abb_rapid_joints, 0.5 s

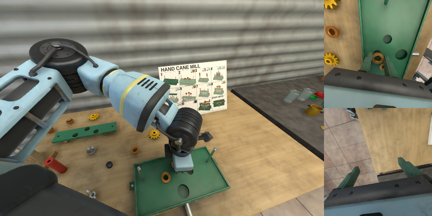R joints 1 135 38 93 128 -89 88, 490 -349 308, -1 -1 -100, 86 51 -1, 110. L joints 136 15 -109 118 -83 70 29, 378 21 69, 1 0 -100, -93 -36 -1, 32. Torso joints 366. Base. Head 17 41. Camera 209 25 475, 72 22 -66, 29 -96 0
T_ROB_R: MoveAbsJ [1.5,135.2,38.3,93.0,128.5,-89.4,87.9], vmax, fine, tool0;
T_ROB_R: g_MoveTo 110.0;
T_ROB_L: MoveAbsJ [135.9,15.4,-109.0,117.7,-83.1,70.2,29.5], vmax, fine, tool0;
T_ROB_L: g_MoveTo 32.2;
Set_torso [366.1];
Set_base [0.0,0.0,0.0];
Set_head [17.1,41.2];

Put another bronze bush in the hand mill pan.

T_ROB_L: MoveAbsJ [135.2,15.3,-109.5,117.3,-83.9,69.9,29.2], vmax, fine, tool0;
T_ROB_L: g_MoveTo 0.0;
Set_base [0.0,-0.1,0.0];
